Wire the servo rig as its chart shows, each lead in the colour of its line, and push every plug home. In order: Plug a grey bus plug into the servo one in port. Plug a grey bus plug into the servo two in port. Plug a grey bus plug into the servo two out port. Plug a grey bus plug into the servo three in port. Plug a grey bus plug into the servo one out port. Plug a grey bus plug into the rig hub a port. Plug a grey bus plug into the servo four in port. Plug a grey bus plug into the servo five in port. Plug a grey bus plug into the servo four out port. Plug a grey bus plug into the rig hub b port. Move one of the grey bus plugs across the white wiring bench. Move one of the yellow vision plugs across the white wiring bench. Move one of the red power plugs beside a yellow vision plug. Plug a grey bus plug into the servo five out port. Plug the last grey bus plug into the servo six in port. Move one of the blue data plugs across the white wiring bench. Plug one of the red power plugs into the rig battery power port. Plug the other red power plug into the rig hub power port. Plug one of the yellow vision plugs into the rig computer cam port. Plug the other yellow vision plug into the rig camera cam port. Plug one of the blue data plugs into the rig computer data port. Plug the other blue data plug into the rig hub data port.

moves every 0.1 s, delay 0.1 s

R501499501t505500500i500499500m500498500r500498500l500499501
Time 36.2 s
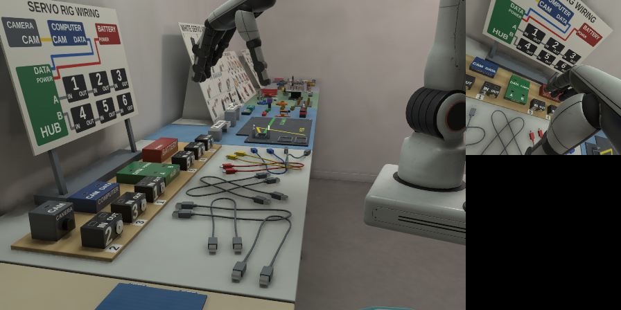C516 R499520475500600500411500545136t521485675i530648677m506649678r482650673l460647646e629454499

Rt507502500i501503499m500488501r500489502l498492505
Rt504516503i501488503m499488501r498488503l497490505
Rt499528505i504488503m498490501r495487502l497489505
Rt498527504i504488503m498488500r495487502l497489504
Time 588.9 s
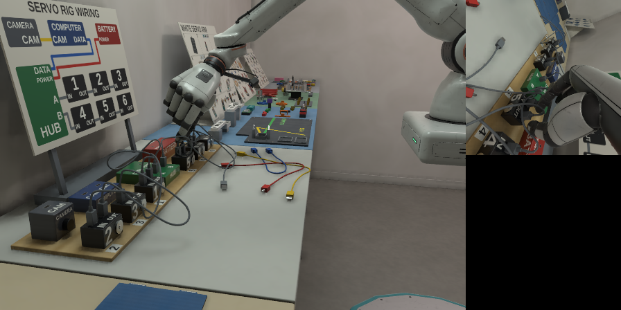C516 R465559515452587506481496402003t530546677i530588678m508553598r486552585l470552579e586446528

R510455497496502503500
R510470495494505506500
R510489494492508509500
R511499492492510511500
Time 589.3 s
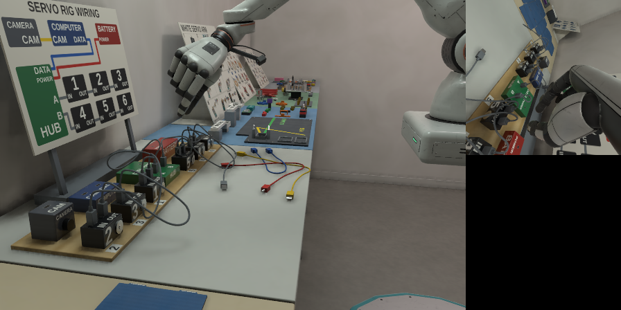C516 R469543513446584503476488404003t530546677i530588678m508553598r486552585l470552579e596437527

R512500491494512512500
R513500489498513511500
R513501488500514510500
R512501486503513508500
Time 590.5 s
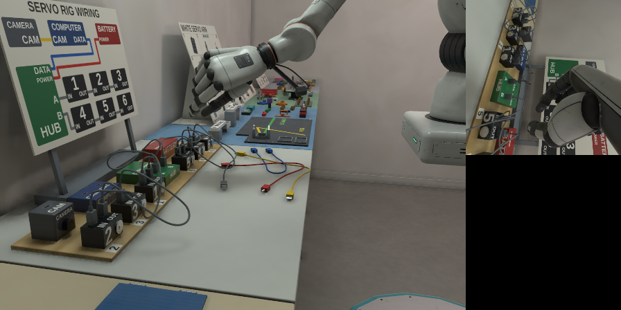C516 R481543500438565544435490424003t530546677i530588678m508553598r486552585l470552579e612426510

R507498487503506494500
R507499487501506494500
R508503484499508496500
R510513481500512499500
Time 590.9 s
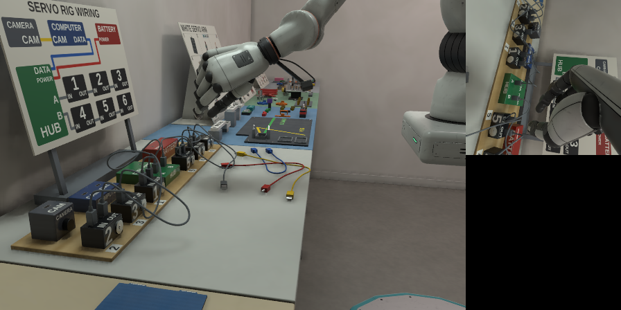C516 R485543494449569551428497431003t530546677i530588678m508553598r486552585l470552579e613426506

R510521479502515502500
R510524478504517504500
R510524479506517504500
R509524480507517503500
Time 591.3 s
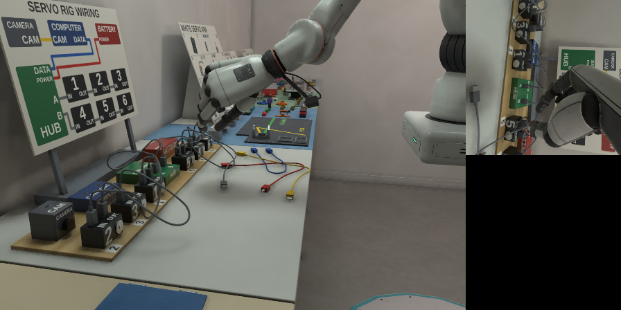C516 R489552485460566564414497449003t530546677i530588678m508553598r486552585l470552579e606433494

R508524480508517502500
R507521481508517502500
R506520481508517501500
R505518483507516501500
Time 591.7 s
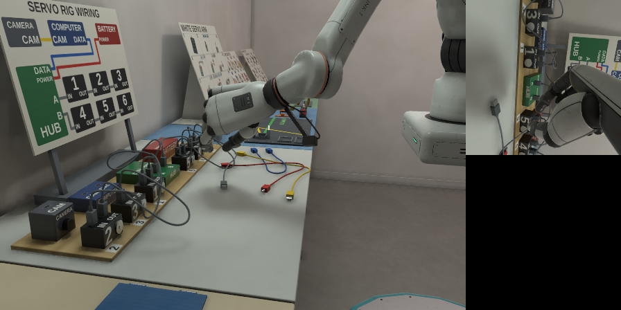C516 R494562477477558578404499473003t530546677i530588678m508553598r486552585l470552579e597447478

R505517485506515501500
R504512490504512500500
R503507494502508500500
R502502497
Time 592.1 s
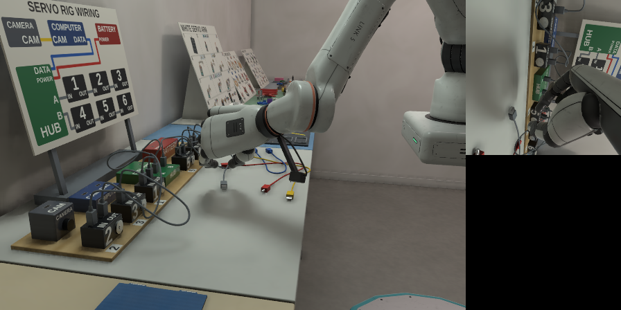C516 R496568472494552585400500493003t530546677i530588678m508553598r486552585l470552579e592459469

hold
hold
hold
R500507505
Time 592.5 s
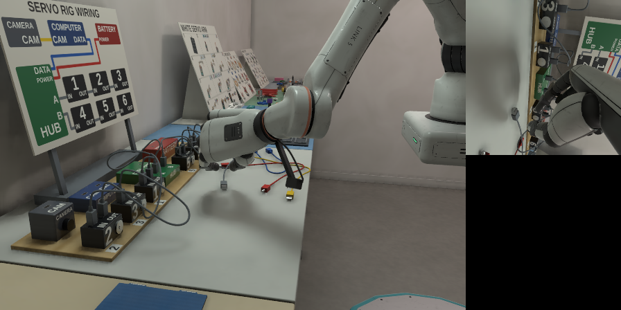C516 R497569471495552585400500494003t530546677i530588678m508553598r486552585l470552579e592459469

R500515509500499500500
R500520511
R501520509500499500500
R501518506
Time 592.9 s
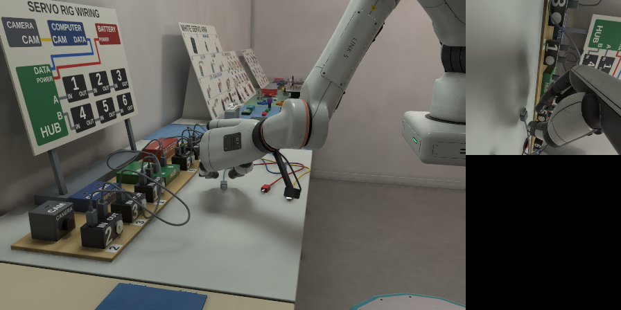C516 R496577475495552586400500494003t530546677i530588678m508553598r486552585l470552579e589463469

R501513503
R501506501
hold
hold
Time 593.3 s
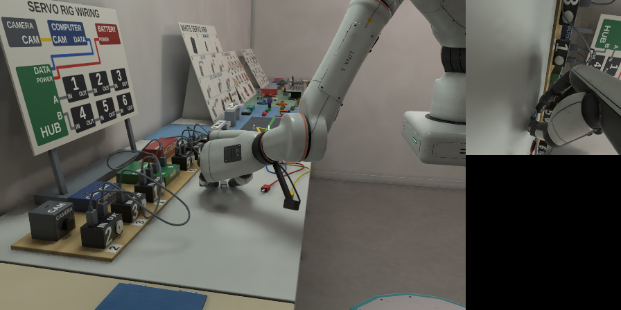C516 R496581476494552585400500493003t529546677i530588678m508553598r486552585l470552579e588465468

R501500501
Rt501499499
R501499501i499500500
Ri499499500
hold
Rt501500501i501500500
Rt501502501
hold
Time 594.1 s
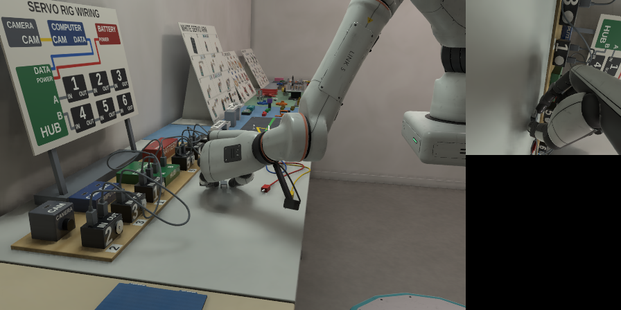C516 R496581476494552585400500493003t529545677i530587678m508553598r486552585l470552579e588465468

Rt500499501i500498500
Rt501510498i501495499
Rt501512497
hold
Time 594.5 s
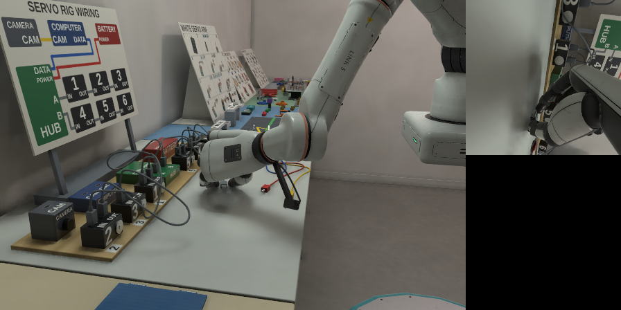C516 R496580476494552585400500493000t530550677i530585677m508553598r486552585l470552579e588465468

Rt501506498i500497499
hold
hold
hold
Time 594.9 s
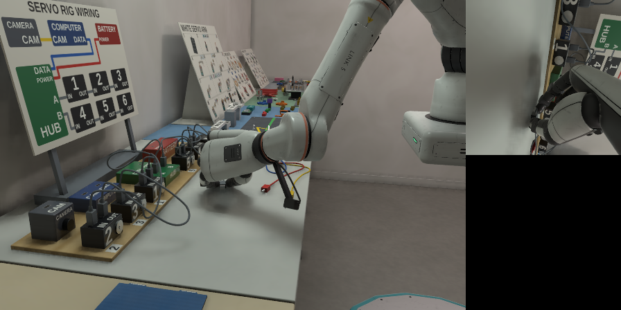C516 R496580476494552585400500493000t530552676i531585677m508553598r486552585l470552579e588465468

hold
Rt500505499
hold
hold
R502485501t501505499
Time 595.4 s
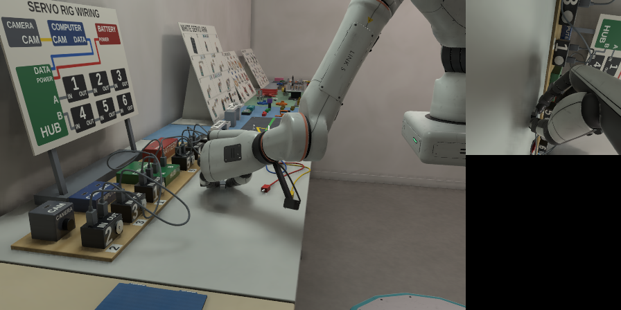C516 R496580476494552585400500493000t530552676i531585677m508553598r486552585l470552579e588465468

R502472501
R502469504500497500500
R503475509500494500500
R504481518500490501500
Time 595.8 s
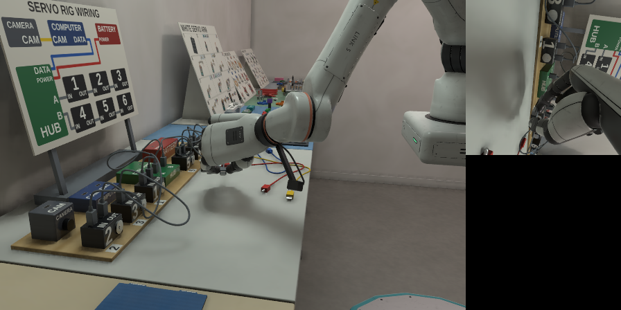C516 R496570477491552585401500490000t530552677i531585678m508553598r486552585l470552579e591458471

R506485526499486500500
R508486532498483499500
R508484535496483499500
R508483539494483498500
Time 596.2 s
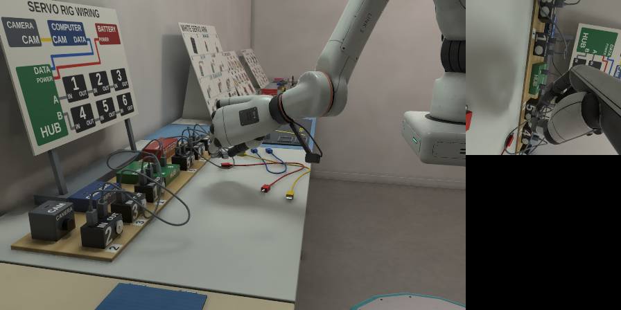C516 R497564488473553580405500468000t530552677i531585678m508553598r486552585l470552579e597444481

R507483540492484497500
R507487538494485498500
R506492532497487501500
R504495529498487503500
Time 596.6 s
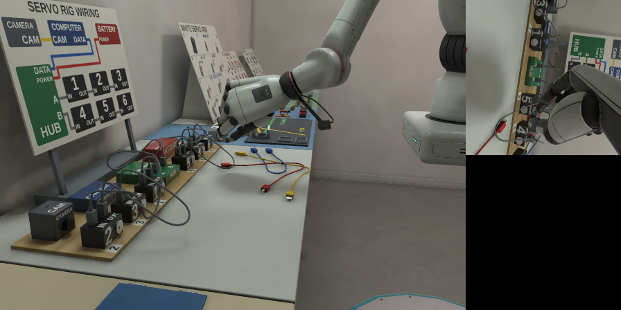C516 R499558504455560566417498444000t530552677i531585678m508553598r486552585l470552579e608430502

R503495528497487503500
R502496527497487502500
R502497527496488502500
R501497526496489501500
